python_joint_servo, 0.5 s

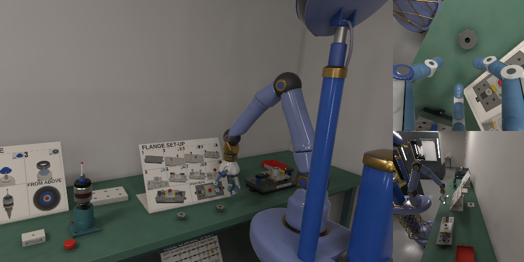R joints -3 19 8 124 -5 36 10, 423 66 84, 1 -1 -100, 99 10 1, 51, tips 0 -34 147, 29 17 146, -29 17 146. Torso joints 586. Base. Camera -517 850 641, 82 -53 -23, -53 -85 5
arm.servo_j([-0.056, 0.335, 0.147, 2.169, -0.095, 0.636, 0.169])
arm.gripper.move(0.051)
arm.move_thumb(0.000, -0.034, 0.147)
arm.move_index(0.029, 0.017, 0.146)
arm.move_middle(-0.029, 0.017, 0.146)
torso.move(0.586)
base.move(0.000, 0.000, 0.000)

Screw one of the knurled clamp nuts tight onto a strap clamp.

arm.servo_j([-0.147, 0.379, 0.156, 2.177, -0.114, 0.585, 0.272])
